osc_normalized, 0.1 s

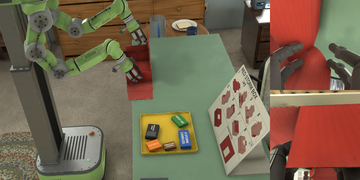R 524 -94 26, 53 0 -85, 0 100 0, 0, tips 18 -10 145, 18 6 143, -18 7 143, -18 -8 144. L 563 139 132, 47 -17 -87, -2 98 -20, 48, tips 18 33 146, 18 -31 146, -18 -33 147, -18 33 147. Base. Camera 571 -1769 1172, -4 81 -59, 100 -1 -8

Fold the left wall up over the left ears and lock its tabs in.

[0.000, 0.000, 0.000, 0.000, 0.000, 0.000, 1.00, 0.000, 0.000, 0.000, 0.000, 0.000, 0.000, 0.000, 0.000, 0.000, 0.000, 0.000, 0.000, 0.003, -0.052, -0.042, 0.080, -0.066, 0.005, 0.19, 0.000, 0.000, 0.000, 0.000, 0.000, 0.000, 0.000, 0.000, 0.000, 0.000, 0.000, 0.000, 0.000, 0.000, 0.000]
